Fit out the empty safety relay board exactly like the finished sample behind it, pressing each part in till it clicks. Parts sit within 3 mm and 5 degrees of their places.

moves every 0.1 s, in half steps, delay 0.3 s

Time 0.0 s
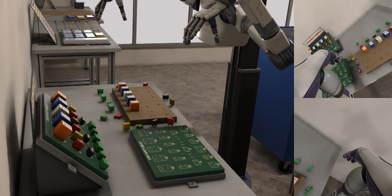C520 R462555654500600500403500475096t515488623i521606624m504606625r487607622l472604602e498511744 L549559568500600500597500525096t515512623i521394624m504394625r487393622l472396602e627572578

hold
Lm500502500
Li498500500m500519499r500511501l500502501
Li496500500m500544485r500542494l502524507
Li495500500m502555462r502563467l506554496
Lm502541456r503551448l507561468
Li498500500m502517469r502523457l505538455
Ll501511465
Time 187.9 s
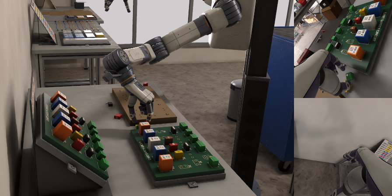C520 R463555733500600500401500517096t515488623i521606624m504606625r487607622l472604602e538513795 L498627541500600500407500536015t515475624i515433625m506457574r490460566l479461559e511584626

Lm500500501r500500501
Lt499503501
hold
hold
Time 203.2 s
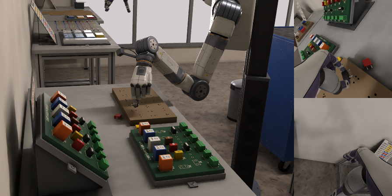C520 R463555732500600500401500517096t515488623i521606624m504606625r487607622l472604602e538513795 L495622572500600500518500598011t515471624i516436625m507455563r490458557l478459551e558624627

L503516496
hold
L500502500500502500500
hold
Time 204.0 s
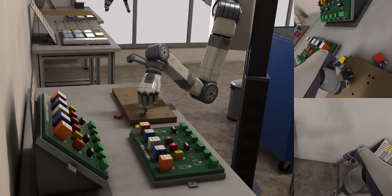C520 R463555733500600500401500517096t515488623i521606624m504606625r487607622l472604602e538513795 L501626565500600500527500596011t515471624i516436625m507455563r490457556l478458551e565626625

L500512500
L500510500
hold
hold
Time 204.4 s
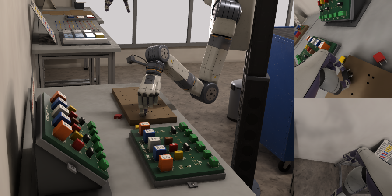C520 R463555733500600500401500517096t515488623i521606624m504606625r487607622l472604602e538513795 L501628565500600500527500596011t515471624i516436625m507455563r490457556l478458551e566626625

hold
Lt501489497i501511497
Lt500496499i500504499
Lt500501500i500499500
Lt500503500i500497500
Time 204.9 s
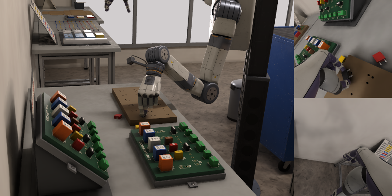C520 R463555733500600500401500517096t515488623i521606624m504606625r487607622l472604602e538513795 L501628565500600499527501596011t515471624i515436625m507455563r490457556l478458551e566626625

Lt500504500i500495500
Li500496500
Lt500503500
Lt500503500i500497500
Lt500503500
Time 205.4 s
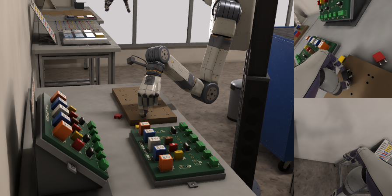C520 R463555733500600500401500517096t515488623i521606624m504606625r487607622l472604602e538513795 L501628565500600499527501596014t515474624i515433625m507455563r490457556l478458551e566626625

Lt500503500
L498502500
L498494500i500498501
L500486500t500497500i500502500m500501511r500502510l501503508
L500476500t501490498i501508498m500501509r500502507l501502506
L500470500t501485497i501514496m500500503r500500503l501501502
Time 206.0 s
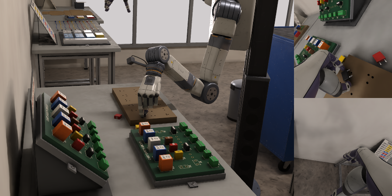C520 R463555733500600500401500517096t515488623i521606624m504606625r487607622l472604602e538513795 L501628565500600500527501596020t515478624i515430625m507455563r490457556l478458551e566626625

L500478500t500502501i500497501m500500502r500500502l500500502
L500490500
L500498500i499491502r500500502l500500502
Lm499500502r500500502l500500502
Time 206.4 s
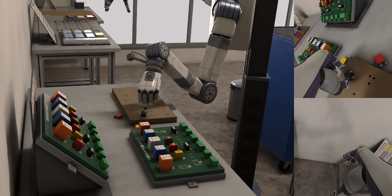C520 R463555733500600500401500517096t515488623i521606624m504606625r487607622l472604602e538513795 L501624565500600500527501596004t516467622i516439623m507456570r490459562l479460556e564626624

hold
L500494500500500502500t500502500i500498500
L502482500503500508500
L504478500507500521500i500499500
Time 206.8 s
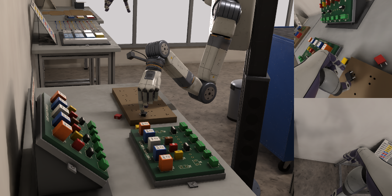C520 R463555733500600500401500517096t515488623i521606624m504606625r487607622l472604602e538513795 L501623565500600500527500596018t515476625i515430625m506457573r490459565l478461559e563625624

L508484499511500539500
L510496497515502555500e539514542
L512502497518502562500e567516534
L512506497518502562500e571516536
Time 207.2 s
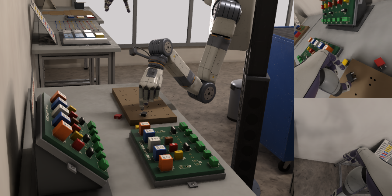C520 R463555733500600500401500517096t515488623i521606624m504606625r487607622l472604602e538513795 L501620565491600502527500596020t515478625i515428625m506457574r490459566l478461560e563625624

L512508499517500558500e558512545
L510512499514500549500e550508544
L506514499511500541500e556504527
L506518499508500529500e558502511
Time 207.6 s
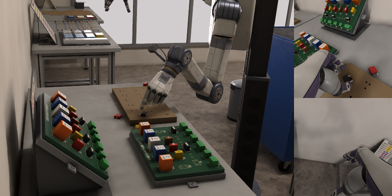C520 R463555733500600500401500517096t515488623i521606624m504606625r487607622l472604602e538513795 L501620565454588513529500596020t515478625i515428625m506457574r490459566l478461560e573628631

L506520497506500517500e549502502
L502518500503500508500e532500500
L500510500
hold
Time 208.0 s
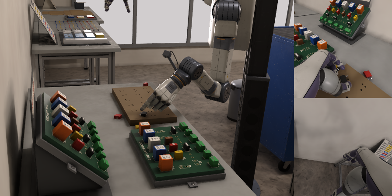C520 R463555733500600500401500517096t515488623i521606624m504606625r487607622l472604602e538513795 L502622565434572519528501596020t515478625i515428625m506457574r490459566l478461560e583629637

hold
hold
L500508498e508500499
L500516498500500502500e518498496
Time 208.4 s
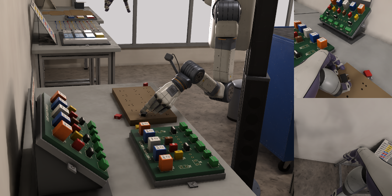C520 R463555733500600500401500517096t515488623i521606624m504606625r487607622l472604602e538513795 L502624565432571520529501596020t515478625i515428625m506457574r490459566l478461560e587629637

L500522498e526498495
L500520500e527498493
L500516500e525498491
L500512500e521498489
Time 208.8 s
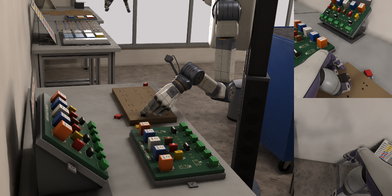C520 R463555733500600500401500517096t515488623i521606624m504606625r487607622l472604602e538513795 L502626565432571520529501596020t515478625i515428625m506457574r490459566l478461560e589629637

Le513498492
hold
hold
hold
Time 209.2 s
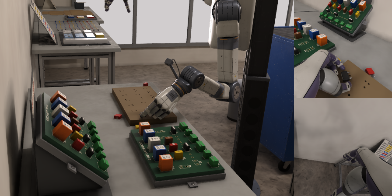C520 R463555733500600500401500517096t515488623i521606624m504606625r487607622l472604602e538513795 L502628565432570520529501596020t516478625i515428625m506457574r490459566l478461560e593629635

Lt499494500i500505500
L500504502
Li500505500
Lt499494500i500505500
L498504498i499505500
Lt498499500i499501500
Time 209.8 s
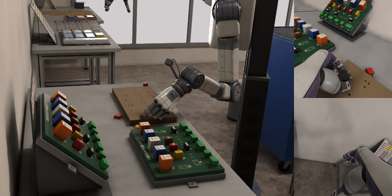C520 R463555733500600500401500517096t515488623i521606624m504606625r487607622l472604602e538513795 L502629565432570520529501596015t516474625i516431626m506457574r490459566l478461560e594629635

Lt499494498i501506498r500500499l501500499
L500504500t500488496i502510497m500500497r500500497l501500497
L500496500t500484495i502514496
L500486500500500498500m500500497r500500497l501500497
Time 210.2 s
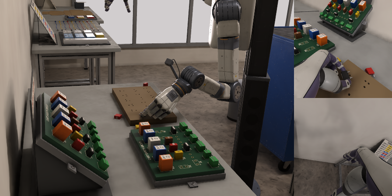C520 R463555733500600500401500517096t515488623i521606624m504606625r487607622l472604602e538513795 L502628565431570520529501596012t517472625i515434626m506457574r490459566l478461560e594629635

L498476498499508494500t499488497i501512497m500500497r500500497l501500497
L496470498497520488500t500493498i501508498m500500497
L494468497491536479500t500494498i500507498m500500497r500500497l500500498
L491474495487550473500m500500497l500499498
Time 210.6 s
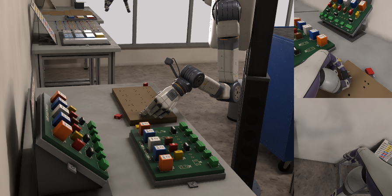C520 R463555733500600500401500517096t515488623i521606624m504606625r487607622l472604602e538513795 L502627565432571520529500596010t516470624i516435625m506457571r490460562l479461556e594629634

L491480495482560470500t501491498i501509498m500500497r500499497
L492484497478566468500t501489498i501510498m500500497l500499498
L490484499472568469500t502488497i502511497m500499498
L490486501469566474500t501487496i502513496m500499498r499499498
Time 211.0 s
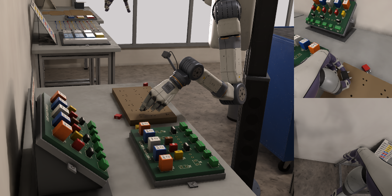C520 R463555733500600500401500517096t515488623i521606624m504606625r487607622l472604602e538513795 L501622565450581530552501585011t515471624i515435625m506457567r490460559l479460553e595626618

L490490503467566478500t501489497i502512497l500499499
L492494503466566482500t500493498i501507498
L493496505462568484500t500494499i501506499r500499500
L493496505460568489500m500500501l500500501
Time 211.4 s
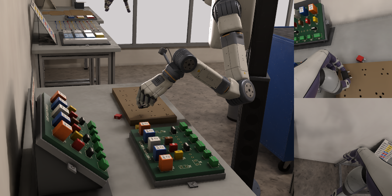C520 R463555733500600500401500517096t515488623i521606624m504606625r487607622l472604602e538513795 L501620565481594529584500555010t516471624i515435625m506456564r490459557l479459552e596617596

L495496505459566495500t501492498i501508498
L497498506460566499500
L499500506460566505500t501491498i501509498
L501502506461568509500t501490497i502510497m500499499l500500499
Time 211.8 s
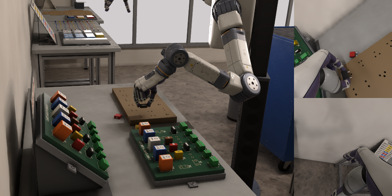C520 R463555733500600500401500517096t515488623i521606624m504606625r487607622l472604602e538513795 L500620565499600508599500512011t516471624i515434626m506456564r490458557l478458552e596607583

L500502504461568513500t501488497i502512497r500499499
L502502504464566516500t501487497i502513496
L502504502464566520500t501486496i502514496
L504508502467568524500
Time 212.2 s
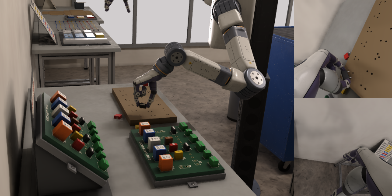C520 R463555733500600500401500517096t515488623i521606624m504606625r487607622l472604602e538513795 L499620565494598482595500468011t516471624i516435625m506455563r490458557l478459552e599601577

L504508500471566528500
L506510497476564531500
L506510497480558531500
L504510498483554528500
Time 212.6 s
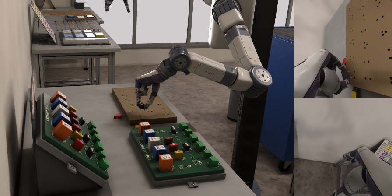C520 R463555733500600500401500517096t515488623i521606624m504606625r487607622l472604602e538513795 L499620565469590468571500430011t516470624i516435625m506455563r490457556l478459551e604599577

L502510498487544524500
L500512496490536521500t501488497i501512496
L502516498495524513500t500493498i500508498
L502518498499514506500t500494499i500506499
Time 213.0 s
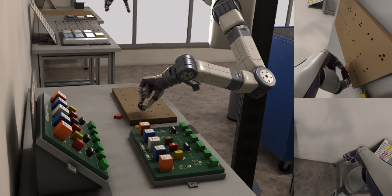C520 R463555733500600500401500517096t515488623i521606624m504606625r487607622l472604602e538513795 L499622565442577474541500409011t516470624i516435625m506455563r490457556l478459551e608600579

L500514500t501494499m500501501r500501501l501500501
Li501507498m500501502
hold
hold
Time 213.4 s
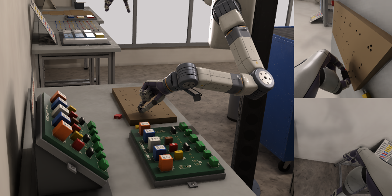C520 R463555733500600500401500517096t515488623i521606624m504606625r487607622l472604602e538513795 L499624565432571481527500404011t516471624i515434626m506455563r490457556l478459551e608602581

hold
L502504500496502500500
L502508500494506501500
L502510500
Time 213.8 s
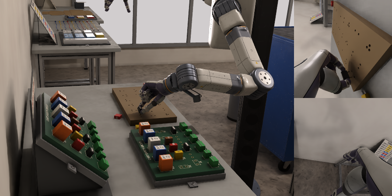C520 R463555733500600500401500517096t515488623i521606624m504606625r487607622l472604602e538513795 L499625565432571481527500404011t517471625i515434625m506456565r490458557l478459552e607602581

L502510500
L500510500
L500508500
L500506500
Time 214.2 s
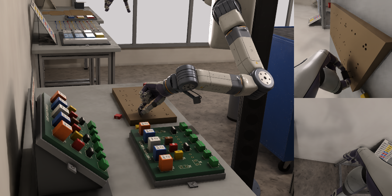C520 R463555733500600500401500517096t515488623i521606624m504606625r487607622l472604602e538513795 L499626565432570481524498403011t517471625i515434625m506456565r490458557l478459552e608602581

hold
hold
Lt499493498r500500501
hold
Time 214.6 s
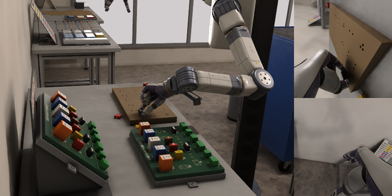C520 R463555733500600500401500517096t515488623i521606624m504606625r487607622l472604602e538513795 L499628565432570481524498403011t517471625i515434625m506456565r490458557l478459552e608603581

L500502500
L500504500
L500506500
hold
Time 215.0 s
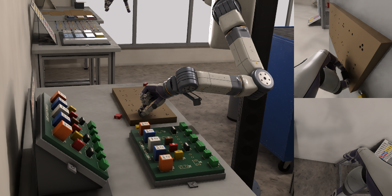C520 R463555733500600500401500517096t515488623i521606624m504606625r487607622l472604602e538513795 L499628565432571481524498403011t516471624i515434625m506456565r490458558l478459552e608603581

hold
hold
Lt501495499i501505499
Lt500498500i500502500
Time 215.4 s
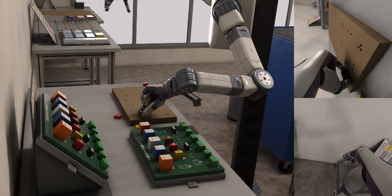C520 R463555733500600500401500517096t515488623i521606624m504606625r487607622l472604602e538513795 L499629565432571481524498403011t516471624i515434625m506456565r490458558l478459552e608603582

Lt500501500i500499500
Lt500503500i500497500
Lt500504500i500496500
hold
Lt500503500i500499500m500501504r500500502l500502502
Lm500500506r500499503l500502504
Lt499501500m500500506r500502506l500501504
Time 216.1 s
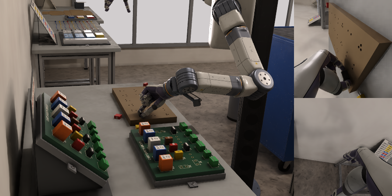C520 R463555733500600500401500517096t515488623i521606624m504606625r487607622l472604602e538513795 L499629565432571481524498403016t516475625i515430626m506456565r490458558l478459552e608603582

Lm500500505
L500498500l500500502
L498484500500496498500m500500502r500500502
L498470502501488494500m500500502r500500502l500500502
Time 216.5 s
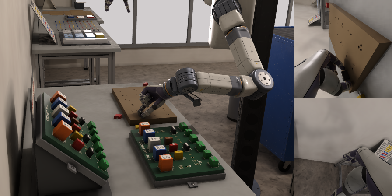C520 R463555733500600500401500517096t515488623i521606624m504606625r487607622l472604602e538513795 L499629565432571481524498403019t515477625i515430626m506456571r490459563l478460556e608603582

L496468502505472487500l501500502
L496478502508456481500
L492484503513442476500
L492488503517436474500e489498493
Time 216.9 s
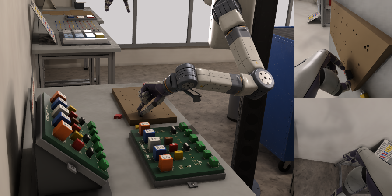C520 R463555733500600500401500517096t515488623i521606624m504606625r487607622l472604602e538513795 L499625565435572478529497404018t515477625i515430626m506457574r490460566l478460558e608602581

L492490503521434475500
L490492501523434477500
L492494499526434481500
L492496499528432482500
